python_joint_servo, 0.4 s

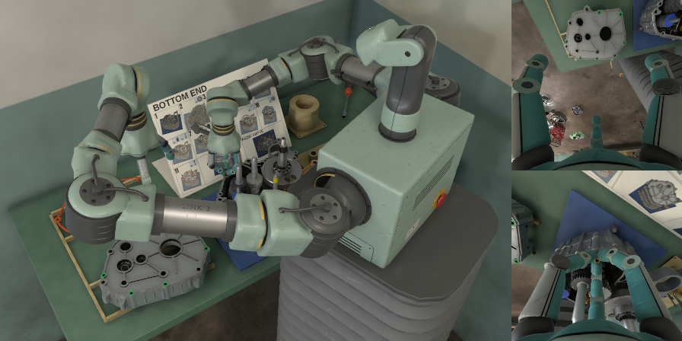R joints 79 17 -99 83 -126 91 -31, 524 -57 142, 0 0 -100, -31 -95 0, 4, tips 0 -9 146, 8 5 146, -10 6 146. L joints 110 50 -96 107 -115 117 -72, 465 261 402, 0 0 -100, 0 -100 0, 142, tips 0 82 147, 71 -41 147, -71 -41 147. Torso joints 466. Base. Camera -295 785 1295, 46 -54 -70, -76 -65 0
right.servo_j([1.380, 0.300, -1.734, 1.452, -2.207, 1.591, -0.545])
right.gripper.move(0.004)
right.move_thumb(0.000, -0.009, 0.146)
right.move_index(0.008, 0.005, 0.146)
right.move_middle(-0.010, 0.006, 0.146)
left.servo_j([1.914, 0.870, -1.671, 1.869, -1.999, 2.036, -1.252])
left.gripper.move(0.142)
left.move_thumb(0.000, 0.082, 0.147)
left.move_index(0.071, -0.041, 0.147)
left.move_middle(-0.071, -0.041, 0.147)
torso.move(0.466)
base.move(0.000, 0.000, 0.000)

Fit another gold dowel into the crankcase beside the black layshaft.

right.servo_j([1.350, 0.308, -1.690, 1.455, -2.253, 1.629, -0.243])
right.gripper.move(0.000)
right.move_thumb(-0.001, -0.001, 0.142)
right.move_index(-0.005, 0.001, 0.139)
right.move_middle(0.004, -0.002, 0.138)
